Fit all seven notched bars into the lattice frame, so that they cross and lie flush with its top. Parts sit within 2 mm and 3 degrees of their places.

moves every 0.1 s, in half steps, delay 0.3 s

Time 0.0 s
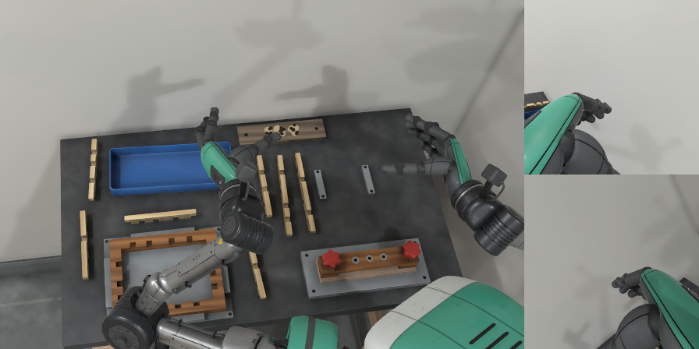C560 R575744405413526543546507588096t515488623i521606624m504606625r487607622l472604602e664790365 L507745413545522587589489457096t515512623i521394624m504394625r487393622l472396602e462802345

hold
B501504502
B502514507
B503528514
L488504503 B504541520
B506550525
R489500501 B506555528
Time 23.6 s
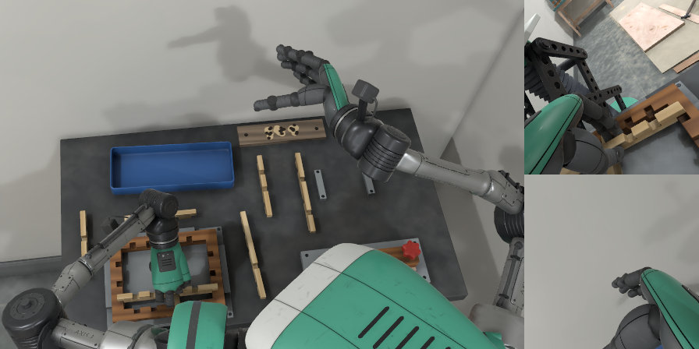C560 R518713415408525530533507594096t515488623i521606624m504606625r487607622l472604602e625744372 L468853378500600496478504598008t515465625i524443626m507441625r490457555l478458550e423789339

L500510500490502499500e507498515
L499506504e503494514
L499506510e504498513
L496504510501498501500e500494508
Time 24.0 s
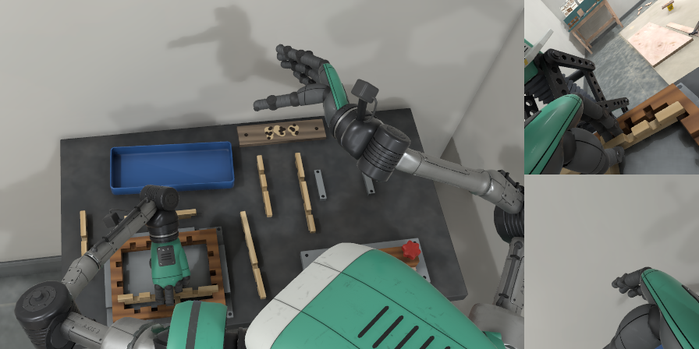C560 R518713415408525530533507594096t515488623i521606624m504606625r487607622l472604602e625744372 L469855377503598481481519596007t515465625i524443626m507441625r490457555l478458550e427791343

L494504509501496501500e499492504
L494504506503494500500e496488501
L497500506506492500500e491484497
L499500499516496501500
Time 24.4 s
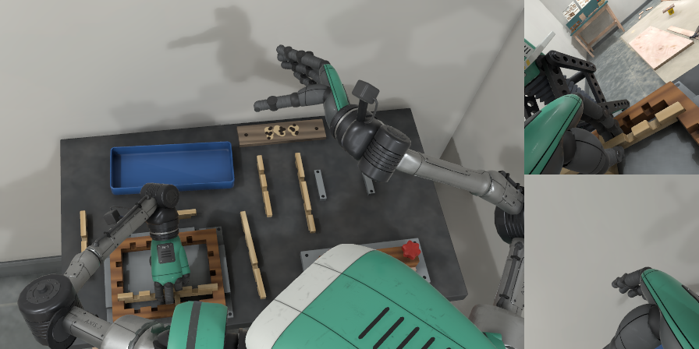C560 R518713415408525530533507594096t515488623i521606624m504606625r487607622l472604602e625744372 L468855379503598479481521596007t515464625i524442626m507441625r490457555l478458550e428790346

L500500494524500501500
L501500493524502501500
L504502493517502500500
L503500494508500500500
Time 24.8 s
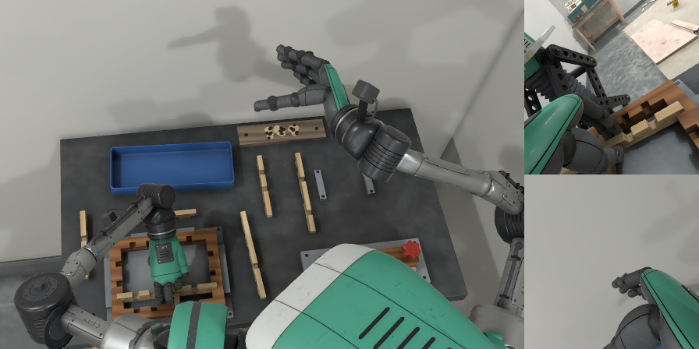C560 R518713414408525530533507594096t515488623i521606624m504606625r487607622l472604602e625744372 L468856379503599484477517596008t515464624i524442626m507440626r490457555l478458550e426787345

hold
hold
hold
L500502500t501495499i499503499m500503499
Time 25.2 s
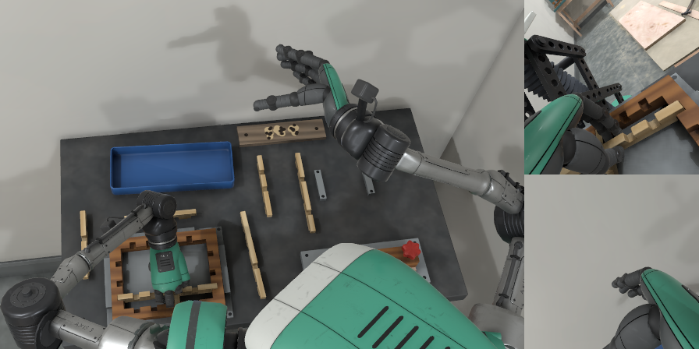C560 R518713415408525530533507594096t515488623i521606624m504606625r487607622l472604602e625744372 L468856379502600496478504598008t515465625i524443626m507441625r490457555l478458550e423784341

L500504500t500501500i500501500m500501500
L500500500i500499500m500499500
L500490500t500501500i500498500m500498500
L500466500t500501500i500497500m500497500
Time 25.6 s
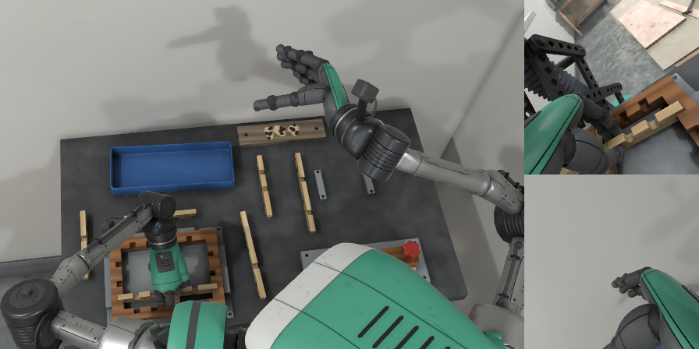C560 R518713415408525530533507594096t515488623i521606624m504606625r487607622l472604602e625744372 L468856379502600496478504598008t515465625i524442626m507441625r490457555l478458550e423784341

L504444507501496501500t500502500i500497500m500497500
L527438535501478501500t500508500i500491500m500492500r500502504l500501503
L552446567501460501500r500501503
L570466591500446500500m500496500r500502506l501502506
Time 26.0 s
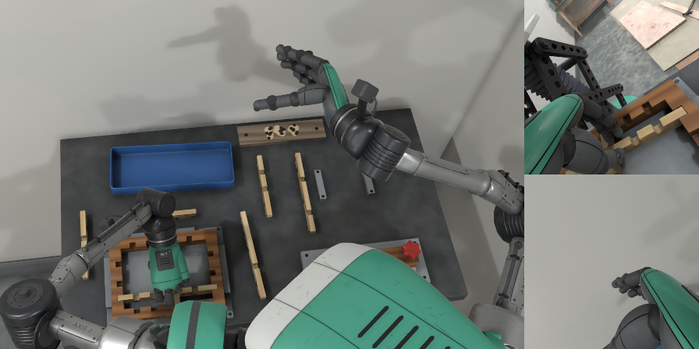C560 R518713415408525530533507594096t515488623i521606624m504606625r487607622l472604602e625744372 L468852379502600496478504597013t515467625i524440626m507439625r490457555l478458550e422783341

L576484599500440500500t500502499l501501503
L579494602501438501500l501502503
L582496602503438503500r500500502l501501503e550522555
L582498602503438503500r500500502e553516552
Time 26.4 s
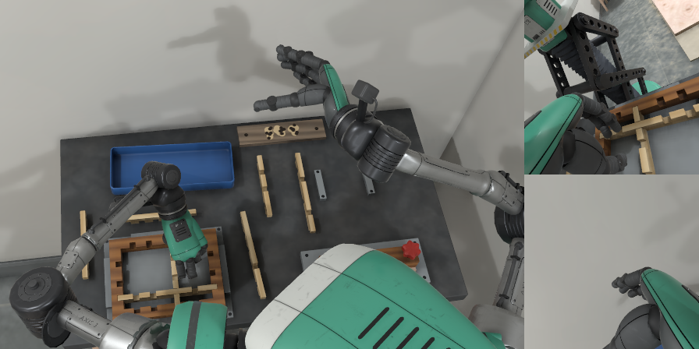C560 R518713415408525530533507594096t515488623i521606624m504606625r487607622l472604602e625744372 L479843393503600498451503587027t515474625i524432626m507432625r490459561l478460555e426785347

L582500602503436500500r500500502e554514547
L582500602503436500500r500500502l500500501
L579502602503438503500r500500502
L580502604503438503500
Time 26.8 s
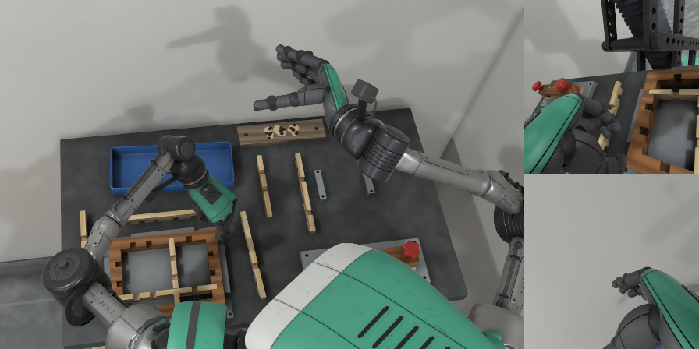C560 R518713415408525530533507594096t515488623i521606624m504606625r487607622l472604602e625744372 L493842411502600498422502562028t515475624i524432626m507432625r490459563l479461558e437790359

L579506602503438503500
L576520597504440501500
L568534585504448501500
L545546555503466500500
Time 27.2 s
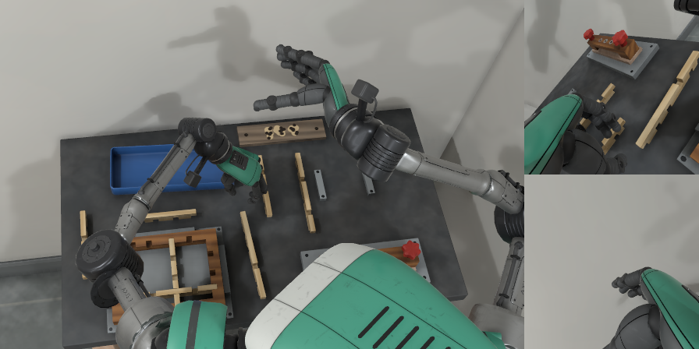C560 R518713415408525530533507594096t515488623i521606624m504606625r487607622l472604602e625744372 L511843435501600499402501518028t515475624i524431626m507432625r490459566l479461559e450792368

L522548527503482500500
L503534508i499500499
L500514503
hold
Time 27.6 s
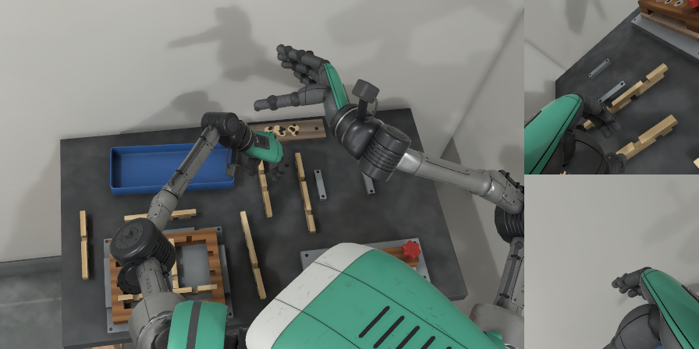C560 R519713415408525530533507594096t515488623i521606624m504606625r487607622l472604602e625744372 L522850450501600499401500487028t515475624i524431626m507432625r490459566l479461559e464793375

hold
L497516500501498501500t500498500i500501500m500503500
L494530503503498503500t500496500i500503500m500505500
L496536501m500505500
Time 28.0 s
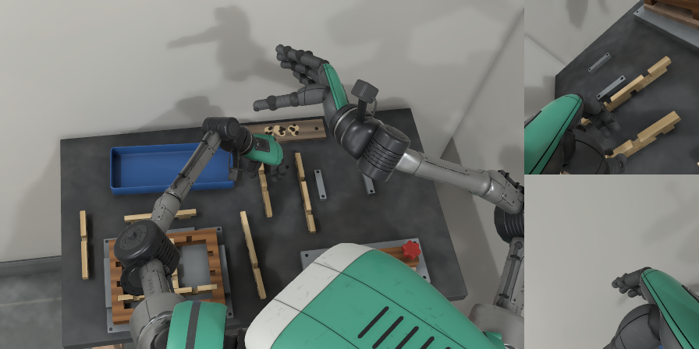C560 R518713415408525530533507594096t515488623i521606624m504606625r487607622l472604602e625744372 L522853450501600500401500486028t515475624i523432625m507432625r490459566l479461559e465795375

L499528499t500496500i500503500m500505500
L499518499t500497500i500503500m500505500
Lt500497500i500503500m500505500
Lt500497501i500503501m500506500
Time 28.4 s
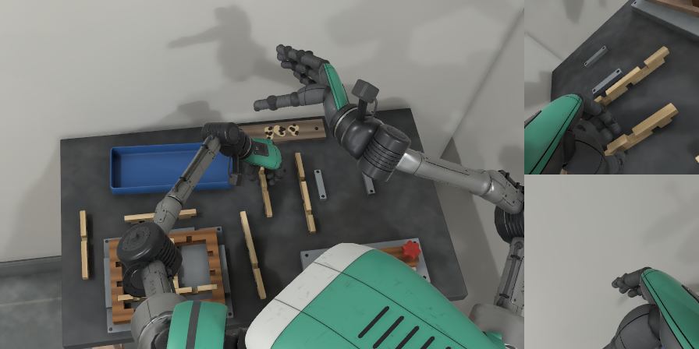C560 R518713415408525530533507594096t515488623i521606624m504606625r487607622l472604602e625744372 L522858451499600501401499485020t515471624i523434625m507437625r490459566l479461559e466796374

L501494499t500496501i500504501m500506500
L500474500t500495500i500505500m500503500e483488503
L494452494t500500499i500507499m499500499
L473432476i500506500
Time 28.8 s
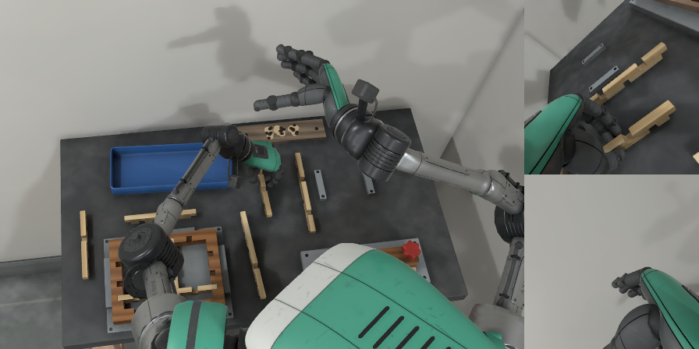C560 R518713415408525530533507594096t515488623i521606624m504606625r487607622l472604602e625744372 L522860451499600501401499485013t515468625i523438626m507443626r490459566l479461559e467797374

L447426454t500494499i500501500m500504499
L420442433t501487497i500501499m500506498r500500498l500499499
L406464419t501486497i499501498m500506498r500500497l501500497
L399484412496500499500i499504498m499507497r500500497l501500497
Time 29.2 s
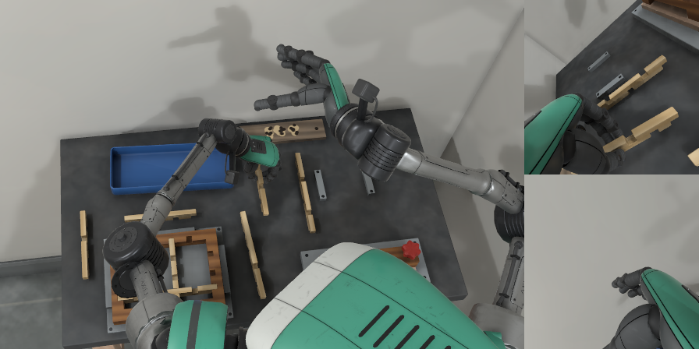C560 R519713415408525530533507594096t515488623i521606624m504606625r487607622l472604602e625744372 L518849448499600502401499485010t515469625i524444626m506443625r490459566l479461559e460795373

L399494412t501489497r500500497l501499497
L398500412r500500497l501500497
L397502411r500500497l500500498e418448412
L394502411496502499500r500500497l500500498e427432412
